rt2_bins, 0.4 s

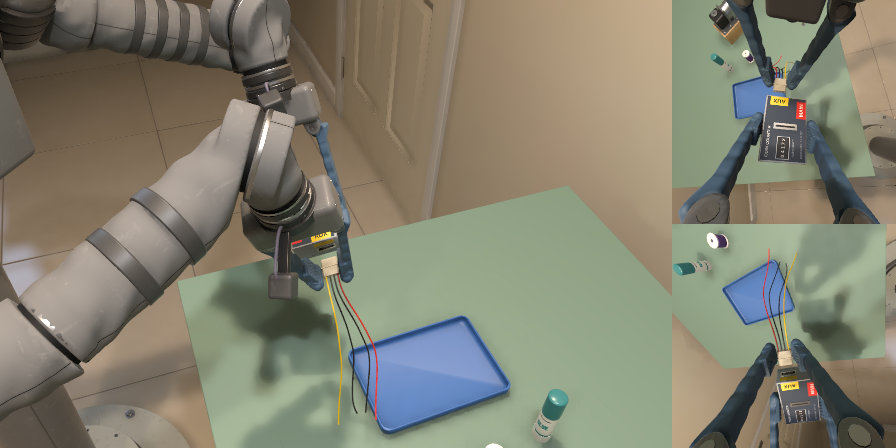R 570 142 219, 15 35 -93, -82 -48 -31, 21. L 512 208 235, 44 -27 -85, -85 -44 -30, 59. Camera 793 -335 807, -30 66 -69, 91 42 1

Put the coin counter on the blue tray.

0 128 128 129 128 128 128 255 128 128 129 128 128 128 154
